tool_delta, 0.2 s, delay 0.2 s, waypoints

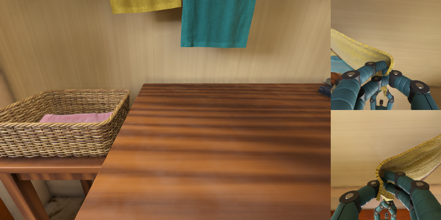R 0 -438 478, -64 0 77, 2 100 1, 0, tips 0 -6 146, 12 5 147, -12 6 147. L -197 -444 473, 65 3 76, 0 -100 4, 0, tips 0 2 145, 12 -7 147, -12 5 142. Base. Head 0 24. Camera 957, 0 41 91, 100 0 0

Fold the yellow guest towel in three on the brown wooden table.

R500452493498499502500t500526484i500480489m500478488 L492547496495501504500t500476485i500523488m500508495 B500500500
